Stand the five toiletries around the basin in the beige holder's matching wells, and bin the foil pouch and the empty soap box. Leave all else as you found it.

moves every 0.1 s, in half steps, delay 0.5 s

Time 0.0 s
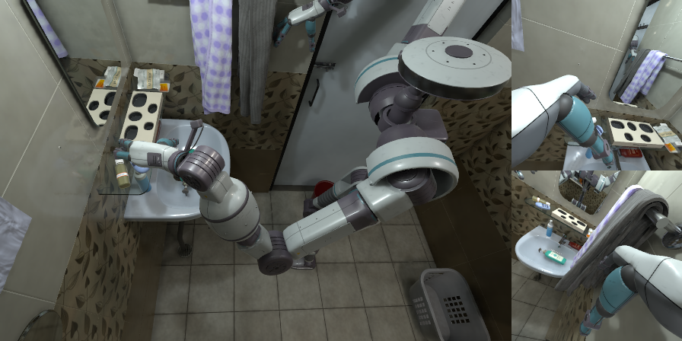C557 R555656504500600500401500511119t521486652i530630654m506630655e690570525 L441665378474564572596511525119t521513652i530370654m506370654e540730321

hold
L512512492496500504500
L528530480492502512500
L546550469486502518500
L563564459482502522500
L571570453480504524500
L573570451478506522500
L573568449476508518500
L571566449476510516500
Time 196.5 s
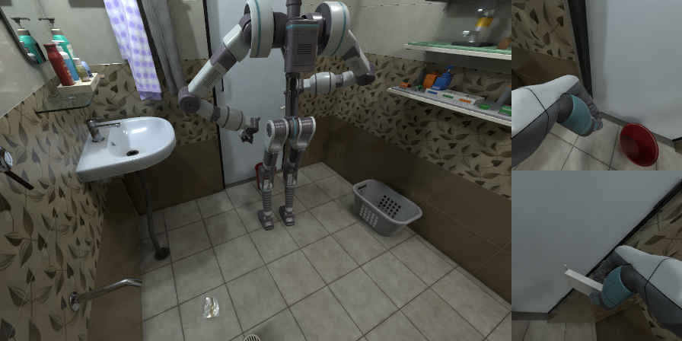C536 R571647685508597521492480598012t522541653i530576654m506572655e680573625 L485696615531588536589485458000t520452653i526435655m509446590e403592540

L506504496496498500500t501497499m500500501e511510485
L505506494495498502500e513512482
L507508490495498502500e515514476
L507510490495498502500e519516473
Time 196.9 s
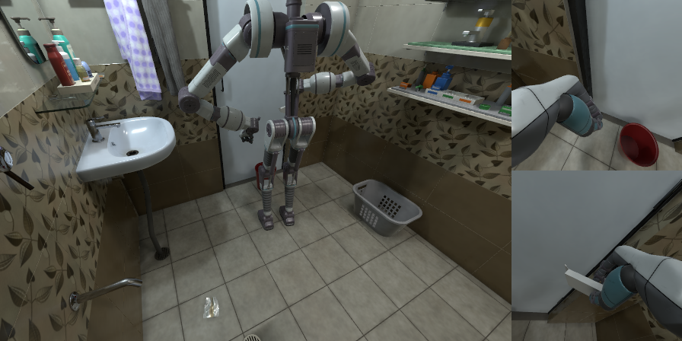C536 R571647685508598521492480598012t522541653i530576654m506572655e680573625 L485697614531588536589485458000t520453653i527438654m509446587e404592540

L505510489495498502500e520516470
L506512483492498503500t500497499m500500499e523518464
L504512482492496503500e526518461
L503514479490496502500e528516458
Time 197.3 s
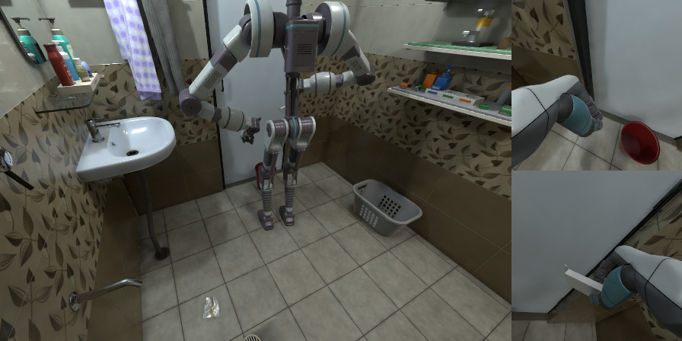C536 R571647685508598521492480598012t522541653i530576654m506572655e680573625 L486698613530589533590485459000t520453653i527437655m509446588e406595536

L500516476489496504500e530516452
L496518470488494503500e532516449
L491520465488494503500i500497500e534514445
L489520462487494505500m500500499e535512441
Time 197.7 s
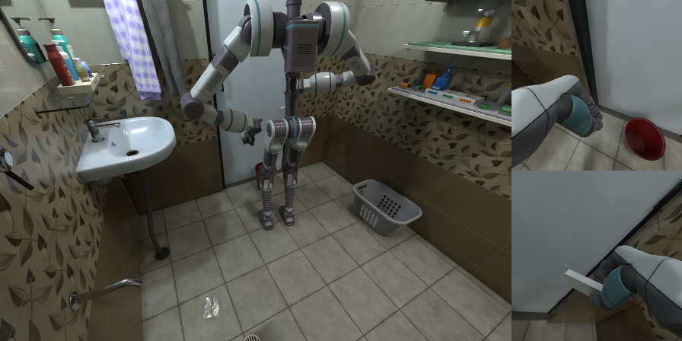C536 R571647685508598521492480598012t522541653i530576654m506572655e680573625 L487700610528591529591484461000t520453653i527437655m509446588e411598528

Rt501505499m500496498 L483520455484494506500i500497500e536508439
L481520450482494505500i500497500e538506436
L476520445482494505500i500497500e539502434
L473522437480494504500i500497500e539498432
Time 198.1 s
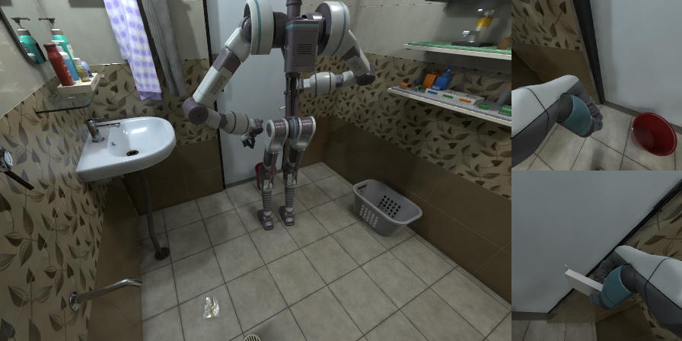C536 R571647685508598521492480598012t522541653i530576654m506572655e680573625 L487704604526594522593483466000t520453653i527437655m509446587e418601517

L469520433480492504500i500497500e539494432
L466520425480492504500i500497500e538490431
L464518420479494504500i500497500e539488432
L459516416478494505500i500497500e539484432
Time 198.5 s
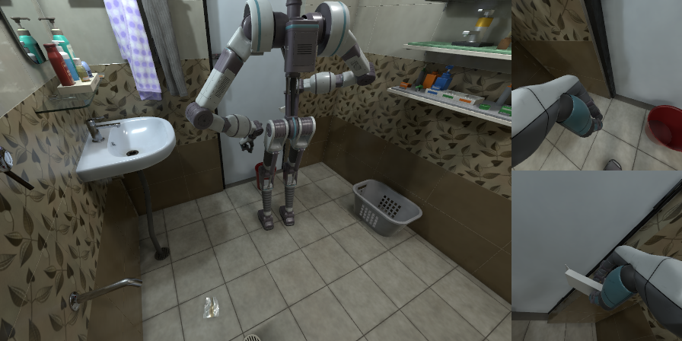C536 R571647685508598521492480598012t522541653i530576654m506572655e680573625 L483709593522597511594482473000t520453653i527437655m509446586e426602504

L459514411478492505500i500497500e540482435
L458512409478492505500i500496500e537478438
L459508407478494505500e536476439
L459504407479494504500e534474443
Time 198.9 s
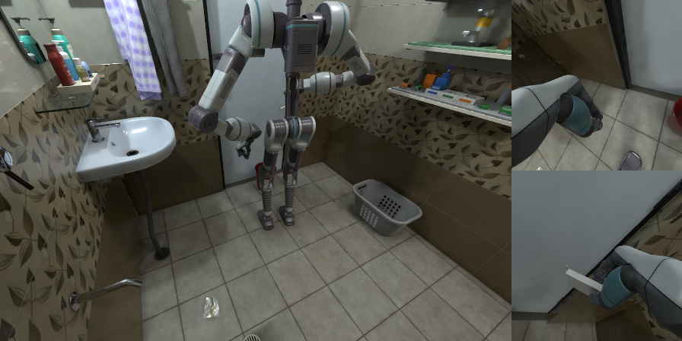C536 R571647685508598521492480598012t522541653i530576654m506572655e680573625 L476713577520598498596480480000t520453653i527437655m509446586e434600489

L460502403479494504500i500497500e536472444
L461498408480494504500i500497500e529470450
L463496411480496504500e525470454
L466494415481496503500e525472459
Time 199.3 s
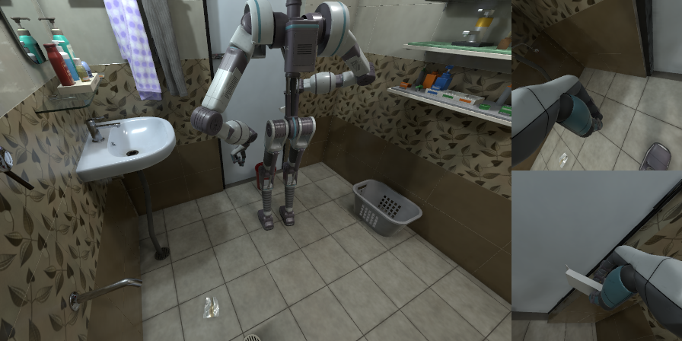C536 R571647685508598521492480598012t522541653i530576654m506572655e680573625 L467716557517597482597480489000t520453653i527437655m509446586e442595475

L468492420481496503500e525476465
L469490427484496502500e521474468
L474490436486496502500e519476471
L479490444488498501500e518480475
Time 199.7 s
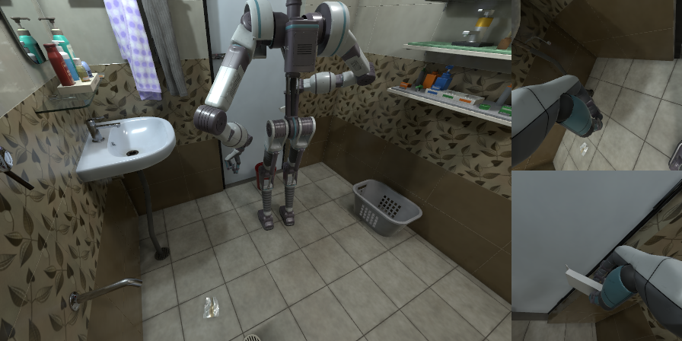C536 R571647685508597521492480598012t522541653i530576654m506572655e680573625 L458715536517593468598481496000t520453653i527437655m509446586e448588464

L482492452490498502500e513484482
L484492467495498502500e508488488
L492496470493498501500e509492491
L495496487
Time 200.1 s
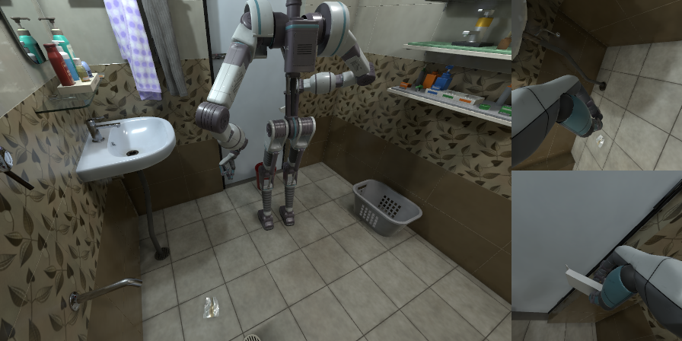C536 R571647685508597521492480598012t522541653i530576654m506572655e680573625 L451713519517589458598481501000t520453653i527437655m509446586e452583456

hold
hold
hold
hold
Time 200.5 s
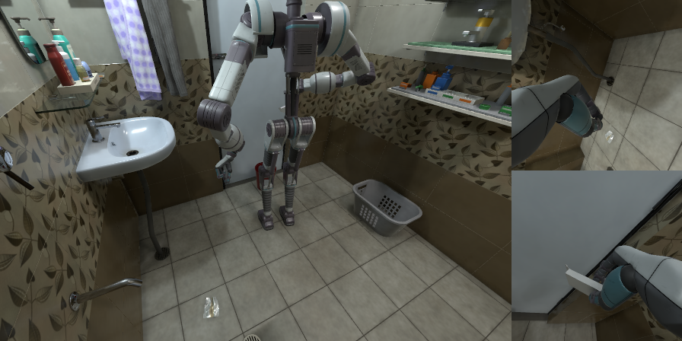C536 R571647685508598521492480598012t522541653i530576654m506572655e680573625 L448711509518586452598482504000t520453653i527437655m509446586e455579453

hold
hold
hold
hold
hold
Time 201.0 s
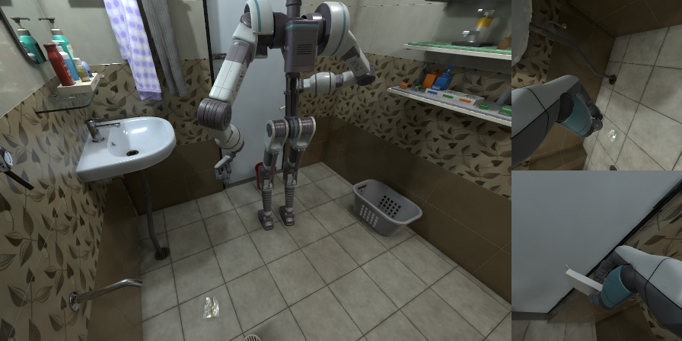C536 R571647685508597521492480598012t522541653i530576654m506572655e680573625 L447711508517586451598483505000t520453653i527437655m509446586e455579453

hold
B496500502
B486501507
B473503514
B461504521
B450505526
B443505530
B439505533
B438505533
B439505532
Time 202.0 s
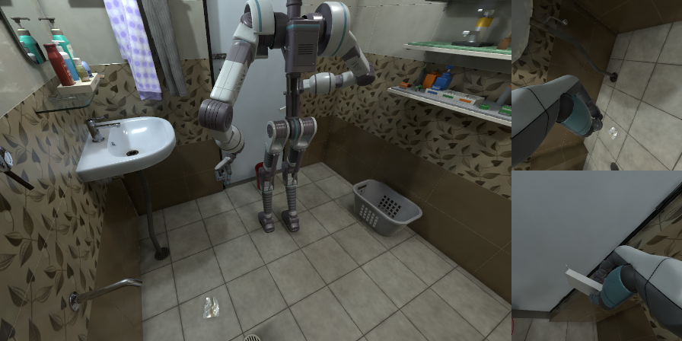C536 R568648679507598520489481598012t522541653i530576654m506572655e679573620 L450711498519585451598483508000t520453653i527437655m509446586e460579439

L500500500 B445505529
B453504525
B464503520
B476502513
